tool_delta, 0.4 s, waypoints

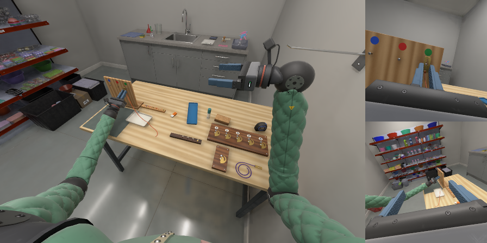R 120 215 445, -88 16 44, 45 -1 89, 110. L -439 572 888, 32 -37 87, 94 1 -34, 15. Camera 753, 0 71 71, 100 0 0

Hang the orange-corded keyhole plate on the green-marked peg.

R500500500 L494500504500494500485
